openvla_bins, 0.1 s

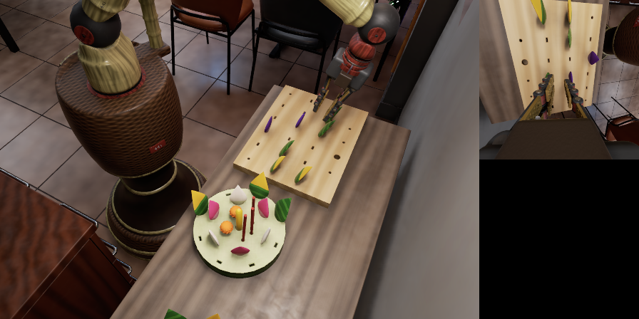R 232 -140 942, -20 51 84, -86 -50 10, 23. Base. Camera 1640, -1 -60 -80

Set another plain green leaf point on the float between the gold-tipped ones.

142 121 135 130 125 130 44 128 128 128
